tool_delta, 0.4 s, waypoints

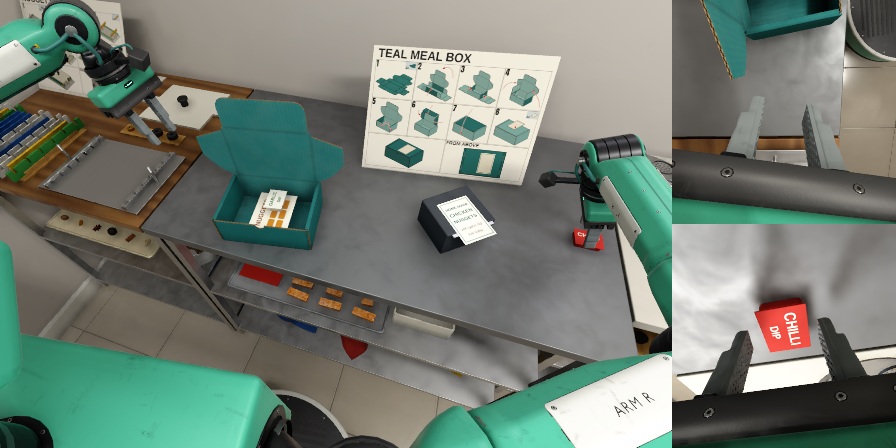R 535 621 425, 29 95 -11, 32 1 95, 58. L -372 425 557, 25 97 -5, -49 8 -87, 34. Base. Camera 1521, -3 80 59, 100 3 0

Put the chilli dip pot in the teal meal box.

R498500526500500500500 L500500500500500500500 B500500500
